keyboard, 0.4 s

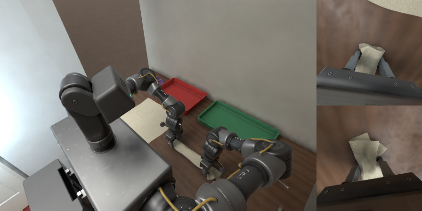R 194 923 438, 0 100 0, -73 0 -68, 52. L 23 922 620, 0 100 0, 73 0 68, 53. Base. Camera 1755, -6 68 73, 100 9 0

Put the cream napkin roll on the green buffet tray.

R> x10 L> x10
